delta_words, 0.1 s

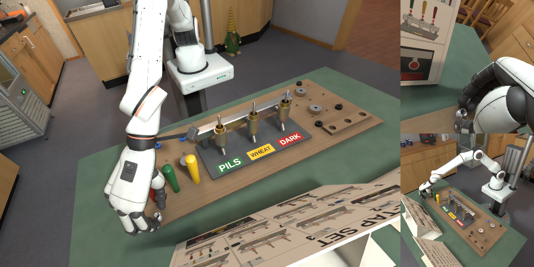R -185 479 208, 0 100 0, -39 0 -92, 25, tips 21 43 177, 33 90 178, 8 90 178, -14 57 93, -30 56 84. Base. Camera 518, -10 70 71, 99 14 0

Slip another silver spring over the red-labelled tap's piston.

R down 5 near 1 tipaway 0t500500500i500500500r500500500l500500500
